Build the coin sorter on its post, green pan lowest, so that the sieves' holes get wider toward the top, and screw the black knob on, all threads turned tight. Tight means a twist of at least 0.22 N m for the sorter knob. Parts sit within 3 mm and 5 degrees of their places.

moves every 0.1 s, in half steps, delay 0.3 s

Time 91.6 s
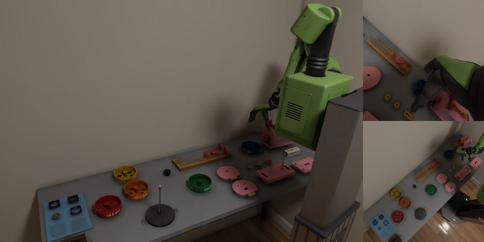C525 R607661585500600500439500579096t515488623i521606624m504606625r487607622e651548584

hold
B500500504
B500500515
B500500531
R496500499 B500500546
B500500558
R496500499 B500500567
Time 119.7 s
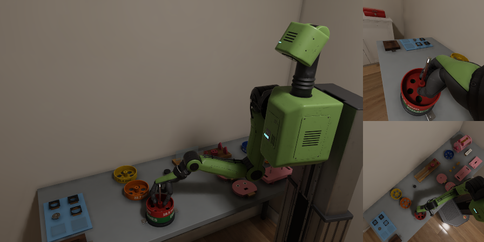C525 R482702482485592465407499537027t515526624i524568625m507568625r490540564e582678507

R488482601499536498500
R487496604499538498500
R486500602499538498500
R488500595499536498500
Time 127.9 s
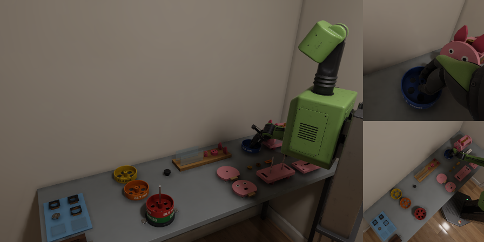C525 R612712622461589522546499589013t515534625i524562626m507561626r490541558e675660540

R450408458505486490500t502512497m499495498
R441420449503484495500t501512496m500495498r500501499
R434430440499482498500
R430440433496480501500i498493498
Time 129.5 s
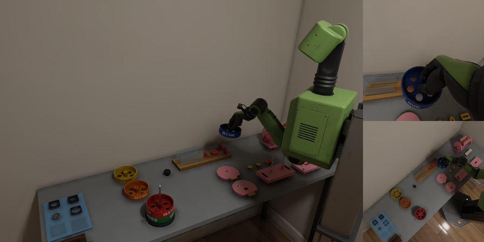C525 R569667581457590500500500600012t516535624i523562626m506561625r490543556e641673532

Rt499511497 B501500509
B503500521
R498500501 B505500533
B507500543
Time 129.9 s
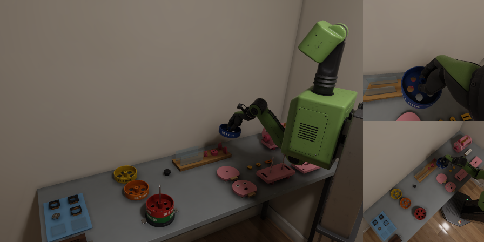C525 R569667581457590500499500600012t516535624i523562626m506561625r490543556e641673532

R496500499 B508500552
B509500561
B510501568
B511501572
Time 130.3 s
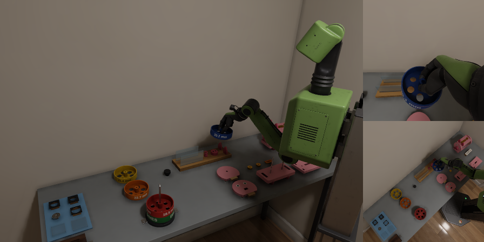C525 R554667576457590496489500599012t515534625i523561625m506561625r490543556e633673534

B512501576
B513501580
R499500498 B513501582
B512501582
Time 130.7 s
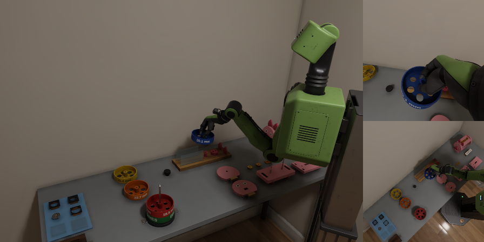C525 R528667562459590487469500595012t515534625i523561625m506561625r490543556e614673536

B512501580
R501498498500500500500 B512501576
B511501570
B509501564
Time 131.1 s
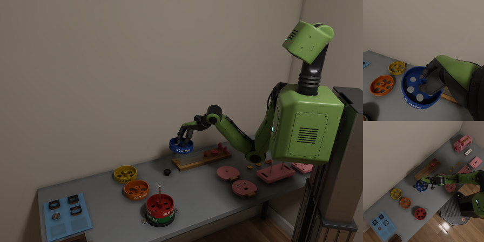C525 R499667535464590476445500584012t515534625i523561625m506561625r490543556e586673532

Rt502511496i499494498 B508501557
R502498499 B507501548
B506500539
R501500502 B505500528
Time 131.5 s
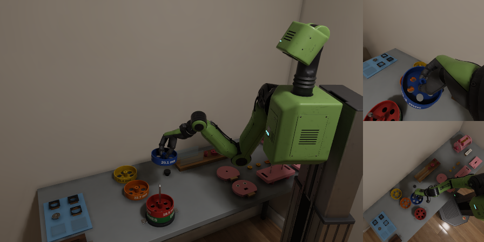C525 R484667514469590470431500573012t515534625i523561625m506561625r490543556e572673527

B503500517
R503500503 B501500507
hold
hold
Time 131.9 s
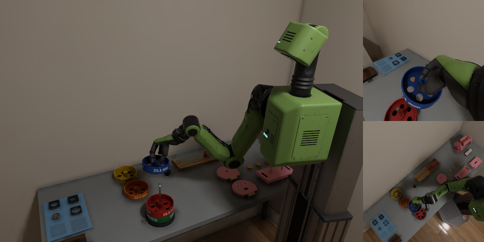C525 R476667500472590468424500565012t515535624i523561625m506561625r490543556e561673521

R500498500500500500500
hold
hold
hold
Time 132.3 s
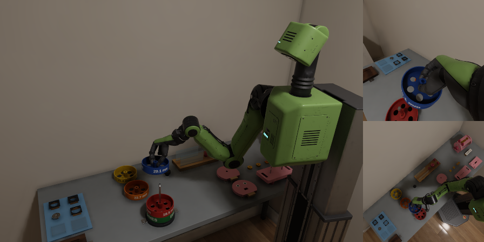C525 R477667500472590468424500565012t515535624i523561625m506561625r490543556e561673522

R504502484502490499500
R507506467506480498500t500511497m500494497
R513508450508470498500
R516510441510466499500
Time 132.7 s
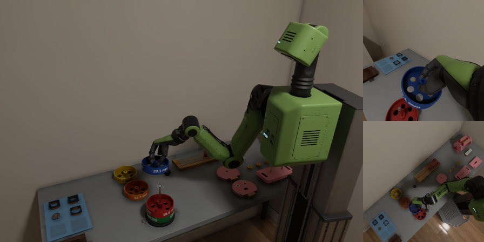C525 R477667499473591468422499563012t515535624i523561625m506561625r490543556e561673521

R516510441508466500500
R516508447508468500500
R513506459506474500500
R508504471504482501500
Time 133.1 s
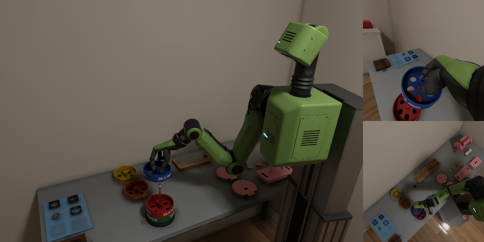C525 R480669489480593468411497546012t515534624i523561625m506561625r490543556e563675513

R504502484
hold
hold
hold
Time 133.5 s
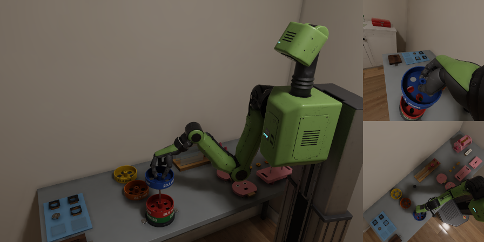C525 R482671482485594469405495531012t515534624i523561625m506561625r490543556e565677503

hold
R499510498498502499500
R500522500497504497500
R500524500497504497500
R500518500
R500514500
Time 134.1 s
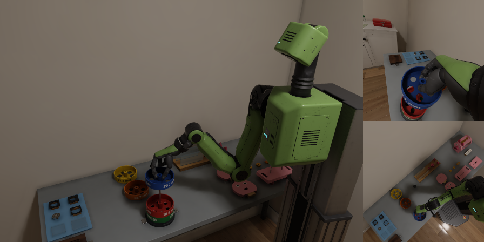C525 R482671481485594469405496531012t515534624i523561625m506561625r490543556e566677503

R500512500
hold
hold
R500500500
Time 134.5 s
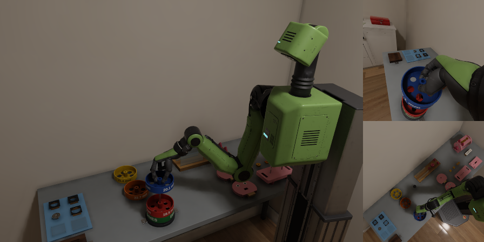C525 R482676481486594468406497533012t515534624i523561625m506561625r490543556e568677504

hold
R500504500
R500526500
R502552499
R502570499
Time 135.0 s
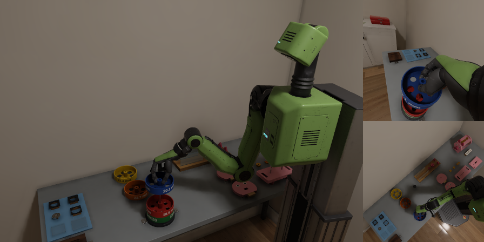C525 R482677481486594468406497533012t515534624i523561625m506561625r490543556e569677504

R500574500498500501500
R500566500
R500554500
R500536500
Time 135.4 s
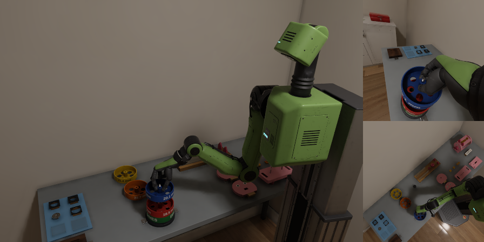C525 R482688481486593467405498533012t515534624i523561625m506561625r490543556e575678505

R500522500t500508498i500496499m500496499
R502510499t500503499i500499499m500499499
Rt500499500i500501500m500501500
Rt500498500i499502500m500502500
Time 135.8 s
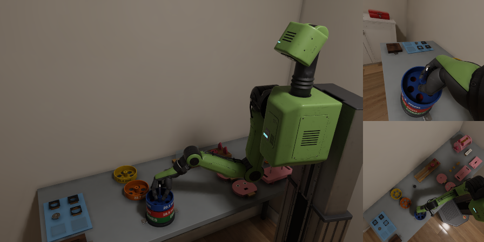C525 R482698481486593467405498533012t515534624i523561625m506561625r490543556e580678505

Rt500497500i499503500m500503500
Rt500497500i500503500m500503500
Rm500503500
Rt500498500i501500500m500501500r500499503
Rt500498500r500499505
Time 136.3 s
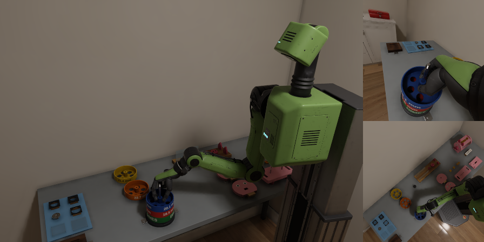C525 R482699481486593466405498533016t515532625i523564625m506563625r490543556e581678505

Rr500499505
Rr500499505
Rr500499505
R500500500r500499504
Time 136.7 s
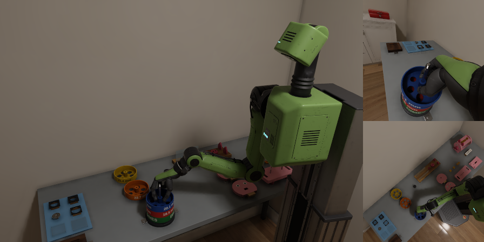C525 R482699481486593466405498533021t515529624i524565625m506565625r490542560e581678505

R500496500t500496500i500504500m500504500
R500474500
R498446501t500497500
R498420501
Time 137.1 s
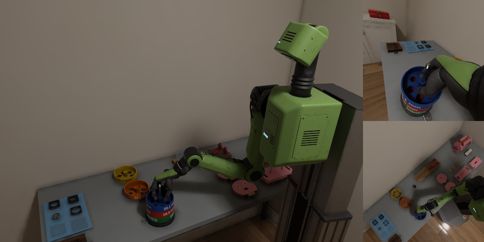C525 R482699481486593467405498533022t515528624i524565625m506565625r490541565e581678505

R497408503501504502500
R486412515498510507500
R469430530497516511500
R456472550498520509500
